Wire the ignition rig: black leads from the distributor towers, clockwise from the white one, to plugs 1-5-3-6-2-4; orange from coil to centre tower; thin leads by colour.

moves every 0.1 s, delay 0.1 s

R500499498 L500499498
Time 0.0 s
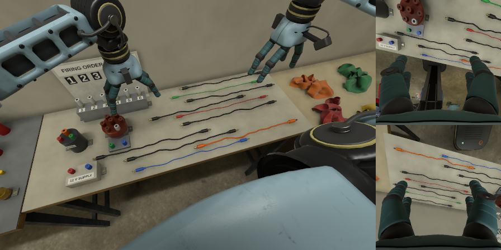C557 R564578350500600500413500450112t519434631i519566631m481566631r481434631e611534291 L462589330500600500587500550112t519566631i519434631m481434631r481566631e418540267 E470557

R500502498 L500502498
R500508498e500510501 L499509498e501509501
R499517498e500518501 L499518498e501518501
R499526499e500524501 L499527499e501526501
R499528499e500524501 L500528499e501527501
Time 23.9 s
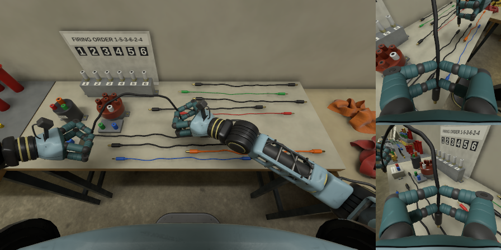C557 R491607328419526553555500584001t519492609i519509609m481509609r481492609e599602257 L431609308572550548556500417001t519508610i519491610m481493609r481507609e377544216 E500557

hold
hold
hold
L502499499
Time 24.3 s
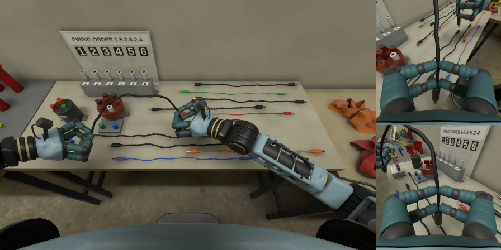C557 R491607328419526553555500584001t519492609i519509609m481509609r481492609e599602258 L431609308572550548555499417001t519508610i519491610m481493609r481507609e377544216 E500557

R502500499 L503500499
hold
hold
L502499499
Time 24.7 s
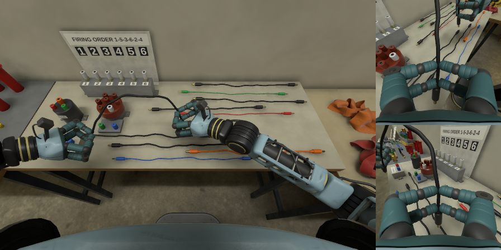C557 R492607328419526553555500584001t519492609i519509609m481509609r481492609e600602257 L432609308572550548555499417001t519508610i519491610m481493609r481507609e377544217 E500557

hold
hold
hold
B502499500
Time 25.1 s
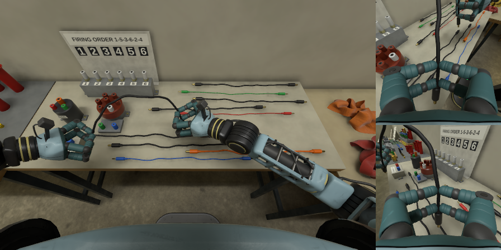C557 R492607328419526553555500584001t519492609i519509609m481509609r481492609e600602257 L432609308572550548555499417001t519508610i519491610m481493609r481507609e376544217 E500557

B511496499
B526491499
L502500502 B540486499
B548483498
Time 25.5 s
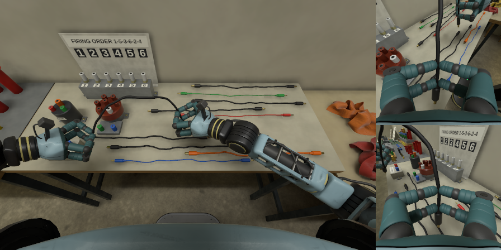C557 R492606329419526553555499584001t519492609i519509609m481509609r481492609e601602260 L433608309572550548555500417001t519508610i519491610m481493609r481507609e377544219 E500557

R503502505 B550482498
B546483498
B537486499
L499498494501500500500 B523492499
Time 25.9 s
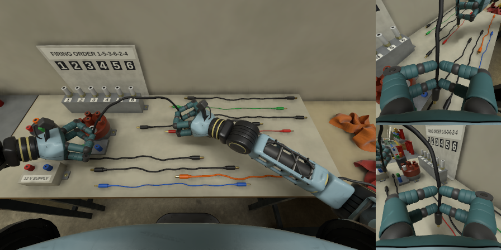C557 R492607328419527553555500584001t519492609i519509609m481509609r481492609e599601256 L432609307572551547555499417001t519508610i519491610m481493609r481507609e376544215 E500557

hold
hold
hold
L500500500
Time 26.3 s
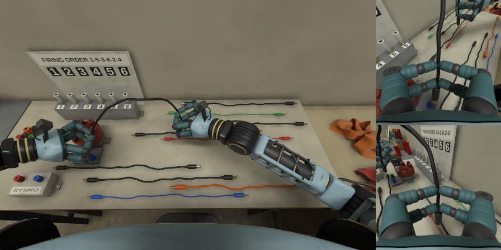C557 R492607327419526553554500584001t519492609i519509609m481509609r481492609e600602256 L432608307572550548555500417001t519508610i519491610m481493609r481507609e377544215 E500557

hold
hold
hold
hold
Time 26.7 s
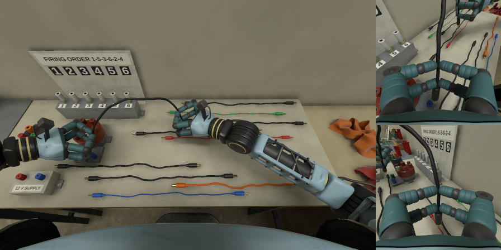C557 R492607328419526553555500584001t519492609i519509609m481509609r481492609e600601257 L432609308572550548555500417001t519508610i519491610m481493609r481507609e376544216 E500557

hold
hold
hold
hold
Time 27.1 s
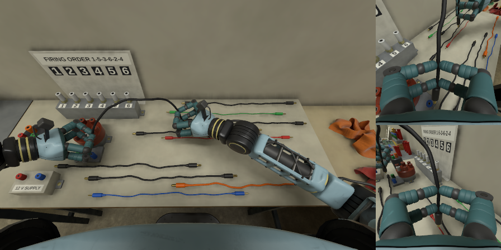C557 R492607328419526553555500584001t519492609i519509609m481509609r481492609e600602258 L432609308572550548555500417001t519508610i519491610m481493609r481507609e377544217 E500557

hold
R501495502500500499500 L497496501500499501500
R500489507499499498500 L493494504500497501500
R499478516497500496500 L491492509499493502500e501500494
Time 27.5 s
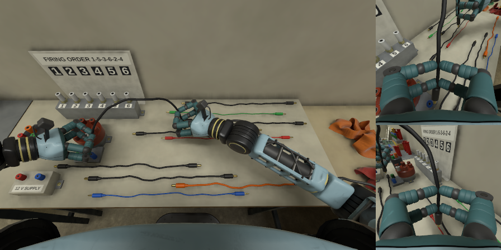C557 R492607329419527553555499584001t519492609i519509609m481509609r481492609e600601258 L432608308572550548556500417001t519508610i519491610m481493609r481507609e377544216 E500557

R495469524495503493500 L490491512498490502500
R483462527493508491500 L489492515496485504500
R471459526493513490500 L487494517495482506500
R461462523493517491500e432501547 L485494521497479504500
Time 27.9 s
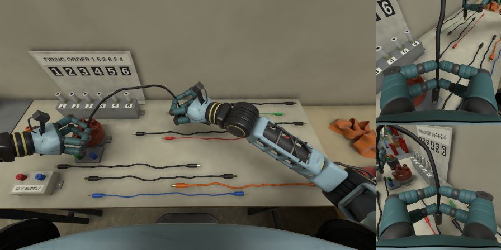C557 R489598336423535553557500582001t519492609i519509609m481509609r481492609e595600268 L428606312565553554564499423001t519508610i519491610m481493609r481507609e377543215 E500557

R456468520495517493500 L484492526500478501500
R456480516497515497500 L483490530505479497500t500494496i500509494m500507495r500493495
R459491512500513500500 L483489532508480495500t500493495i500510493m500508494r500492494
R465499509503510502500 L484489531512481494500t500493494i500512491m500509492r500491492
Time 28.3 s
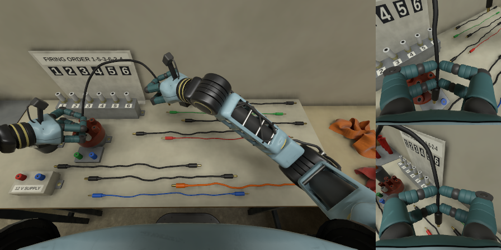C557 R476588344437545563571500571001t519492609i519509609m481509609r481492609e572599282 L422604321549556567581500441001t519508610i519491610m481493609r481507609e377538218 E500557

R471501506505508504500 L485490527513481494500t500492493i500513490m500511491r500489491
R478501504507506506500 L487490521514481494500t500491493i500514489m500512490r500488490
R483500503509504508500 L488491516514481495500t500490492i500515488m500513489r500487489
R488499502511503509500e495509490 L489492511515481496500
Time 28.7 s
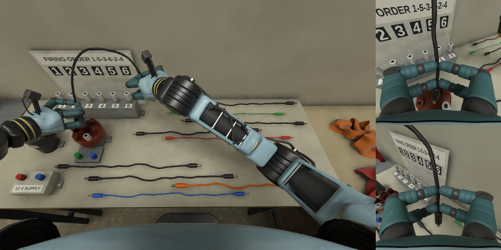C557 R465587347442540571578500563001t519492609i519509609m481509609r481492609e560600282 L416600332536542583592500461001t519508609i519491609m481493608r481507609e376543220 E500557

R490497502513501510500 L489492507515483496500
R487498505514498511500 L488491503516491496500
R482499508514495511500e498506492 L489490500517500496500t500493495i500512492m500509493r500491493e503520490
R479501509512493510500e492502496 L491492497515509496500t500495497i500508495m500505496r500494496e502512493
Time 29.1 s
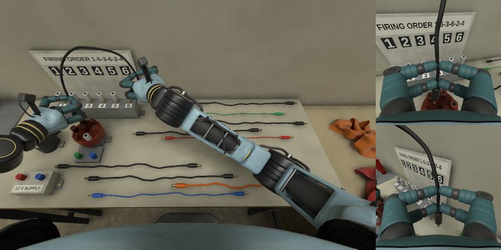C557 R460586349440524577579500561001t519492609i519508609m481509609r481492609e558603279 L411597335520525595598500479001t519508609i519491609m481493608r481507608e376549219 E500557

R479502510509492507500 L495496495511516497500
R479503511506491506500 L498498494508520498500r500494496
R480503512505491505500 L500499494506522498500
R480504512504492504500 L501500495505522497500t500495496
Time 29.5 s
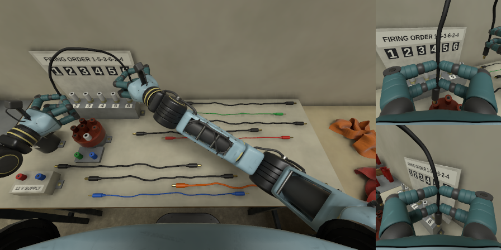C557 R452587353432509573573500568001t519492609i519508609m481509609r481492609e555603279 L408595335534509594594500466001t519508610i519491610m481493609r481507609e376551219 E500557

R481505512504492504500 L501501496504521497500
R482507512503493503500 L501504497504518497500
R484509513502495503500 L502506499503515498500
R488509511501497502500 L503508500502510499500
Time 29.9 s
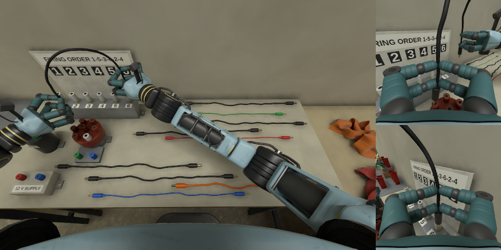C557 R445589357425502566566500575001t519492609i519508609m481509609r481492609e551600281 L409595333556502583583500444001t519508610i519491610m481493609r481507609e375548226 E500557

R492507508501498501500 L504507501501506499500
R496504504 L503504501
hold
hold
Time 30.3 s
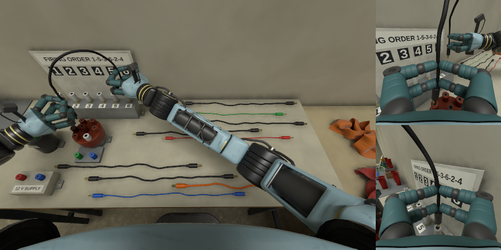C557 R441592360423500564564500577001t519492609i519508609m481509609r481492609e547598282 L410598333564500577577499436001t519508610i519491610m481493609r481507609e374550231 E500557

hold
hold
R499503499 L503504501501500501500
R498506499 L505508502
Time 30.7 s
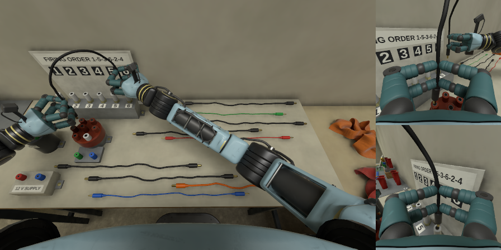C557 R441592361423500564564500577001t519492609i519508609m481509609r481492609e546598282 L410598334564500577577499436001t519508610i519491610m481493609r481507609e374550231 E500557

R498508499 L505509502
R499507499 L503508501
R500506499 L502506500
R501505499 L502505499
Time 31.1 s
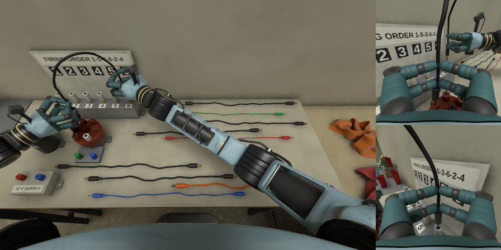C557 R440594361423500564564500577001t519492609i519508609m481509609r481492609e545599281 L411601334564500577577500436001t519508610i519491610m481493609r481507609e374551233 E500557

R501505499 L500504499
R501504499 L499504499
hold
hold
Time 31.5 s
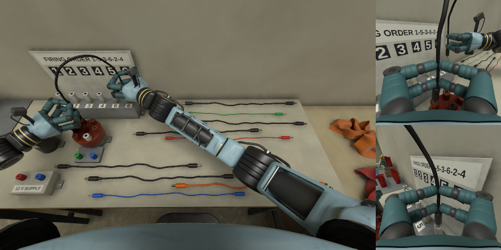C557 R440596361423500564564500577001t519492609i519508609m481509609r481492609e544599280 L411603335564500577577501436001t519508610i519491610m481493609r481507609e374552235 E500557

Lt500494496i500509494m500507495r500493495
Lt500493495i500510493m500508494r500492494
Li500512492m500509493r500491493
R501500499 L500500499t500492493i500513490m500510491r500489491
Lt500491493m500511491
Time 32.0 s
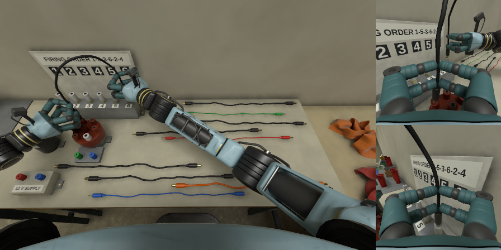C557 R440597361423500564564500577001t519492609i519508609m481509609r481492609e544599280 L410603335564500577577501436001t519508610i519491610m481493609r481507609e374552235 E500557

R501503499 L500503499t500490492i500515488m500513489r500487489
R501507500 L499507500
R500512500 L498512501
R499514501 L497516501
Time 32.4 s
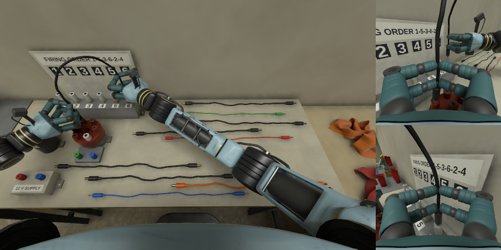C557 R440598361423500564564500577001t519492609i519508609m481509609r481492609e543600280 L410604335564500577577501436001t519508609i519491609m481493608r481507608e374552236 E500557

R499515501 L496516501
R500516502 L497517501m500512490
R499514503 L496516501
hold
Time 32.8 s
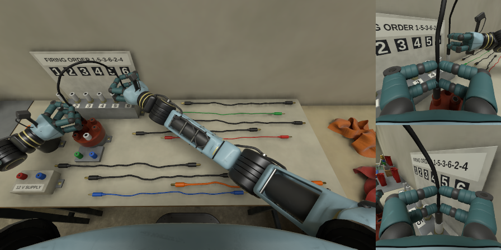C557 R438600362423499564564500577001t519492609i519508609m481509609r481492609e540600280 L408607336564499577577501436001t519508609i519491609m481494608r481507608e373554240 E500557

hold
R499513504
hold
hold
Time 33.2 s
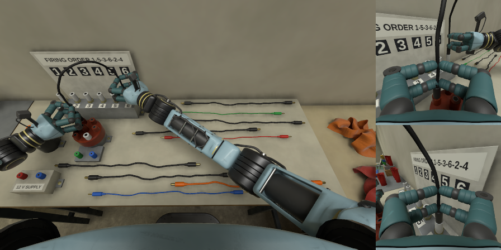C557 R438600362423499563563499577001t519492609i519508609m481509609r481492609e539600281 L408607337564500577577502436001t519508609i519491609m481494608r481507608e372554241 E500557

R500509503 L498508502
R500505502 L499504501
R500502501 L500500500
R501499500500500501500 L500497500
R501498499 L501496499
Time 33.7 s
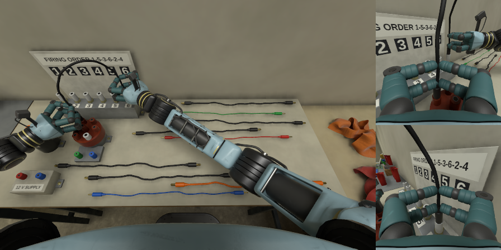C557 R439600362423500564564499577001t519492609i519508609m481509609r481492609e541600280 L408606336564501577577501436001t519508609i519491609m481494608r481507608e373553239 E500557

R501497498 L501496499
R501497498
L502497498t500493494i500511491m500508493r500491493
Lt500492494i500512491m500509493r500490493
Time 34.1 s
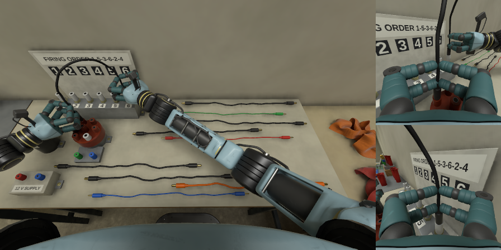C557 R439599360423500564564500577000t519492609i519508609m481509609r481492609e543600279 L409605335564500577577500436001t519508609i519491609m481494608r481507608e374552236 E500557

Lt500491493i500513490m500510491r500489491
Li500515489m500512490r500488490
Lt500490492i500515488r500487489
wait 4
Rt500507494i500489491m500489491r500510491 Lt500494494i500511491m500508492r500491492
Rt500499498i500499497m500499497r500500497 Lt500502497i500501496m500498497r500501497
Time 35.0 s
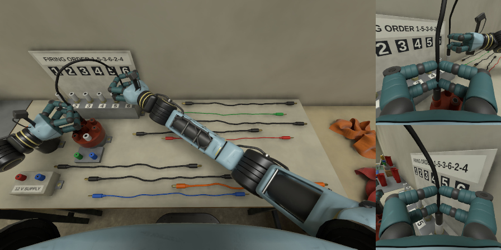C557 R440599360423499563563500577000t519492609i519508609m481509609r481492609e544600278 L410605334564500577577500436001t519508609i519491609m481494608r481507609e374552236 E500557

Rt500491500i500508500m500508500r500491500 Lt500509499i500492499m500490500r500510500
Rt500490500i500510500m500510500r500489500 Lt500510501i500490501m500488501r500512501
Rt500491501i500511501m500510501r500489501 Lt500509502i500490502m500489502r500511502
R502500499t500496500i500506500m500506500r500495500 L501500498t500504501i500495501m500494501r500505501
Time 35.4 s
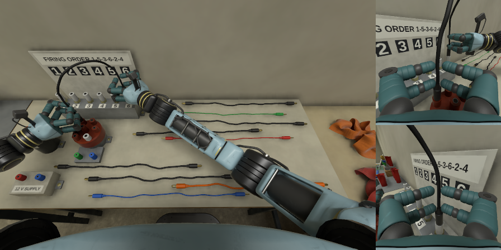C557 R440599360423499563563500577013t519485609i519514609m481514609r481486609e544600278 L410605334564499577577501436013t519515608i519486608m481486608r481514608e374552236 E500557

Rt500499500i500502500m500502500 Lm500498500
hold
R505500497m500499500 L498499496m500501500
R510499492 L495498490
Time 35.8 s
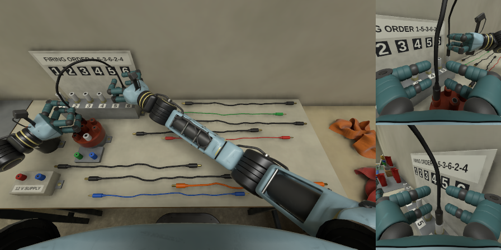C557 R440599360423499563563500577022t519481609i519519609m481519609r481481609e543600278 L409605334564500577577501436022t519519609i519481609m481481609r481519609e374552236 E500557

R518499485498502498500 L488496479502500499500
R524498479497505496500 L482494468503500498500i500501500
R527498479494509493500 L483494461504500496500
R529497481491511490500 L491495460505500496500
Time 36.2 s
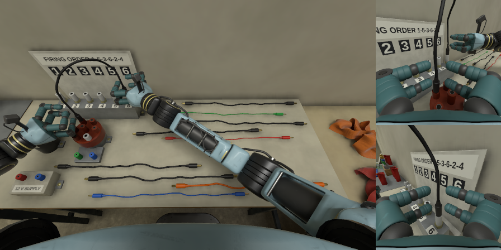C557 R444599356424502565565500576022t519481609i519519609m481518609r481481609e549604276 L406604329564498577577501436022t519519609i519481609m481481609r481519609e374551232 E500557

R537499485487511488500 L511499469502501499500
R548501488485509486500e535499506 L533504480496502504500
R558504489485505486500e545494510 L552507492490502509500
R563505490485502486500e551490511 L563508499486503512500
